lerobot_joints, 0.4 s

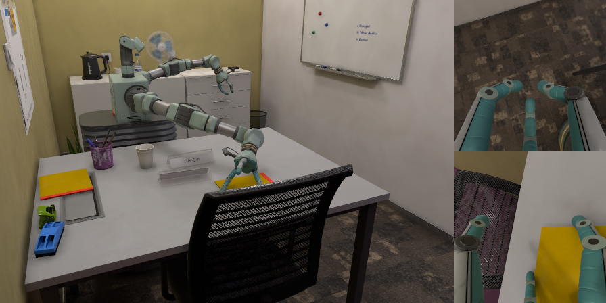R joints 93 72 -117 43 79 -104 -42, 278 -892 49, -52 -72 -46, 26 37 -89, 142, tips 0 -81 147, 70 41 147, -70 41 147. L joints 102 36 -100 43 -97 77 -93, 741 377 109, 48 -14 -87, 17 -95 25, 30, tips 0 23 147, 20 -11 147, -20 -12 147. Torso joints 156. Base. Camera -186 -1958 625, 34 87 -36, 93 -36 0
{"right_j1.pos": 92.9, "right_j2.pos": 71.5, "right_j3.pos": -117.3, "right_j4.pos": 42.6, "right_j5.pos": 79.0, "right_j6.pos": -103.9, "right_j7.pos": -41.8, "right_grip.pos": 100, "right_thumb_x.pos": 0.0, "right_thumb_y.pos": -81.0, "right_thumb_z.pos": 146.9, "right_index_x.pos": 70.1, "right_index_y.pos": 41.2, "right_index_z.pos": 146.6, "right_middle_x.pos": -70.3, "right_middle_y.pos": 41.0, "right_middle_z.pos": 146.6, "left_j1.pos": 101.7, "left_j2.pos": 36.3, "left_j3.pos": -100.2, "left_j4.pos": 42.6, "left_j5.pos": -97.4, "left_j6.pos": 77.1, "left_j7.pos": -93.3, "left_grip.pos": 21, "left_thumb_x.pos": 0.0, "left_thumb_y.pos": 22.8, "left_thumb_z.pos": 146.8, "left_index_x.pos": 19.7, "left_index_y.pos": -11.5, "left_index_z.pos": 146.5, "left_middle_x.pos": -19.9, "left_middle_y.pos": -11.6, "left_middle_z.pos": 146.8, "t1.pos": 155.6, "forward.pos": 0.0, "left.pos": 0.0, "turn_left.pos": 0.0}

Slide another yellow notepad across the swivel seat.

{"right_j1.pos": 91.5, "right_j2.pos": 64.1, "right_j3.pos": -114.7, "right_j4.pos": 43.2, "right_j5.pos": 84.8, "right_j6.pos": -113.1, "right_j7.pos": -34.1, "right_grip.pos": 100, "right_thumb_x.pos": 0.0, "right_thumb_y.pos": -80.2, "right_thumb_z.pos": 147.3, "right_index_x.pos": 69.0, "right_index_y.pos": 43.1, "right_index_z.pos": 146.7, "right_middle_x.pos": -71.8, "right_middle_y.pos": 45.8, "right_middle_z.pos": 145.4, "left_j1.pos": 101.8, "left_j2.pos": 36.3, "left_j3.pos": -100.2, "left_j4.pos": 42.6, "left_j5.pos": -97.4, "left_j6.pos": 77.1, "left_j7.pos": -93.2, "left_grip.pos": 21, "left_thumb_x.pos": 0.0, "left_thumb_y.pos": 23.0, "left_thumb_z.pos": 146.8, "left_index_x.pos": 19.9, "left_index_y.pos": -11.7, "left_index_z.pos": 146.7, "left_middle_x.pos": -20.1, "left_middle_y.pos": -10.6, "left_middle_z.pos": 146.8, "t1.pos": 155.7, "forward.pos": 0.0, "left.pos": 0.1, "turn_left.pos": 0.0}
